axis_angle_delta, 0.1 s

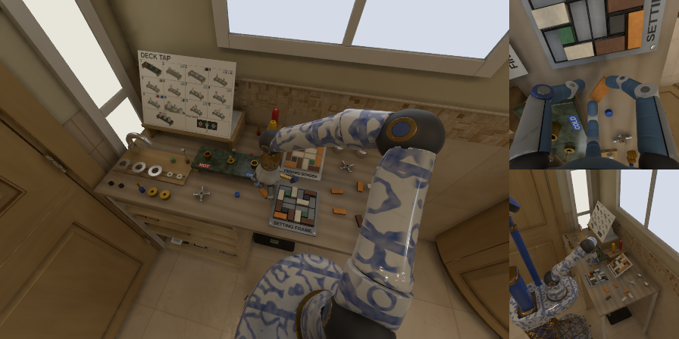R 439 232 63, 0 0 -100, -77 64 0, 39, tips 0 -24 145, 27 12 146, -26 12 146. Base. Camera 12 170 752, 58 15 -80, 25 -97 0

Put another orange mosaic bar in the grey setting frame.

position: 1.1 -3.6 1.1; rotation: 0.00 0.00 -1.00 11.5; gripper: 2.4; thumb: 0.0 0.0 0.0; index: -0.7 -0.2 -0.2; middle: 0.7 -0.1 -0.2
base: 0.0 0.0 0.0
